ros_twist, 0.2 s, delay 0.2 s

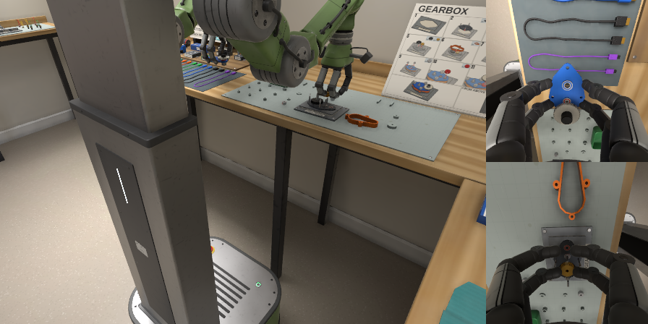R 414 -189 906, 0 0 -100, -100 1 0, 12, tips 18 -15 129, 18 12 129, -18 16 130, -18 -16 130. L 422 277 942, 0 0 -100, 100 -1 0, 42, tips 18 29 146, 18 -29 146, -18 -28 146, -18 28 146. Base. Camera -403 -536 1246, 63 54 -55, 64 -77 -2

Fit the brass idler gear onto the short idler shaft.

right_twist: {linear: {x: 0.001, y: -0.005, z: -0.012}, angular: {x: 0.00, y: 0.00, z: 0.00}}
right_gripper: {position: 0.011}
right_thumb: {thumb_x: 0.000, thumb_y: 0.000, thumb_z: 0.000}
right_index: {index_x: 0.000, index_y: 0.000, index_z: 0.000}
right_middle: {middle_x: 0.000, middle_y: 0.000, middle_z: 0.000}
right_ring: {ring_x: 0.000, ring_y: 0.000, ring_z: 0.000}
left_twist: {linear: {x: 0.000, y: 0.000, z: 0.000}, angular: {x: 0.00, y: 0.00, z: 0.00}}
left_gripper: {position: 0.027}
left_thumb: {thumb_x: 0.000, thumb_y: 0.000, thumb_z: 0.000}
left_index: {index_x: 0.000, index_y: 0.000, index_z: 0.000}
left_middle: {middle_x: 0.000, middle_y: 0.000, middle_z: 0.000}
left_ring: {ring_x: 0.000, ring_y: 0.000, ring_z: 0.000}
cmd_vel: {linear: {x: 0.000, y: 0.000}, angular: {z: 0.00}}
